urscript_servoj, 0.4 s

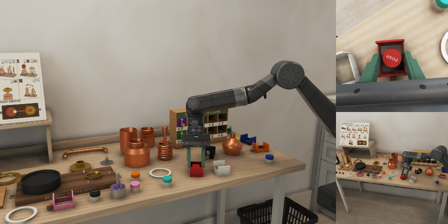R joints -60 57 45 30 81 -98, 348 602 37, -43 23 -87, 47 88 0, 43. Torso joints 312. Base. Camera -592 1153 506, 89 -40 -23, -42 -91 0
servoj([-1.0437, 0.9915, 0.7900, 0.5210, 1.4059, -1.7103])
rq_move(156)
set_torso([0.312])
set_base([0.000, 0.000, 0.0000])

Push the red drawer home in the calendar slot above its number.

servoj([-1.0469, 0.9608, 0.7690, 0.4464, 1.4415, -1.6680])
rq_move(168)
set_base([0.000, 0.000, 0.0001])
